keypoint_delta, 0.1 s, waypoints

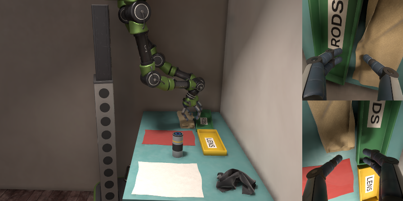R 276 615 1644, 20 98 -1, 98 -20 -5, 50, tips 0 -34 145, 12 33 147, -12 33 147. L 326 643 1835, 20 98 -1, -98 20 6, 50, tips 0 34 146, 12 -33 147, -12 -33 147. Base. Camera 1491, 0 28 96, 100 1 0

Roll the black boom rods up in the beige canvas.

R501495501503501498511496498t500499500i500501500m500500500 L496500501511501498518491498t500500500i500500500m500500500 B500500500
